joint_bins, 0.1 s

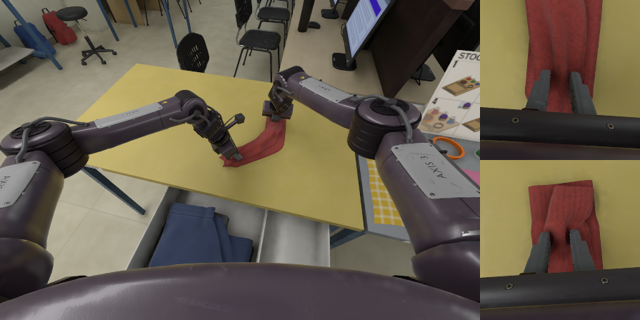R joints 81 10 -101 37 -54 -14 129, 746 -154 165, 46 -9 -89, -20 -98 0, 24. L joints 74 28 -89 83 -57 -6 72, 554 12 165, 16 -40 -90, -92 -39 1, 24. Torso joints 694. Base. Head 0 55. Camera 129 0 739, 57 0 -82, 0 -100 0

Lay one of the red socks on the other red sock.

128 127 128 127 128 128 128 81 128 127 128 127 128 128 128 83 128 128 128 128 128 128
